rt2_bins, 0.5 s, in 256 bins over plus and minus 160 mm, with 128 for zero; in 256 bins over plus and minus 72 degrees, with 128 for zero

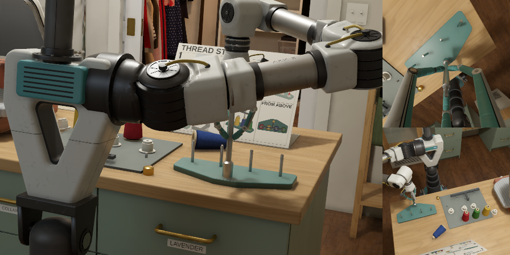R 417 -238 1025, 0 0 -100, -94 -33 0, 9, tips 0 -11 199, 10 5 199, -9 6 199. Base. Camera -1018 -604 1414, 92 30 -25, 32 -94 6

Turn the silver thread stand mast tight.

0 128 128 128 128 128 25 255 128 128 128 127 129 128 128 128 128 128 128 128
